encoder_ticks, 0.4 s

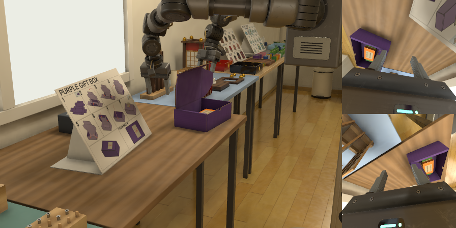R joints 97 31 -117 81 -49 18 68, 620 -209 172, 7 34 -94, -97 22 1, 67. L joints 97 28 -117 79 -49 19 67, 627 195 172, 6 -34 -94, 98 19 0, 67. Torso joints 771. Base. Camera -255 1600 546, 49 -83 -27, -86 -51 0
3148,2396,722,2968,1487,2253,2825,67,3147,2370,718,2945,1492,2263,2812,67,771,0,0,2048

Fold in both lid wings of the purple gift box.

3150,2397,722,2973,1488,2246,2824,67,3148,2368,719,2942,1490,2264,2810,67,769,0,0,2048
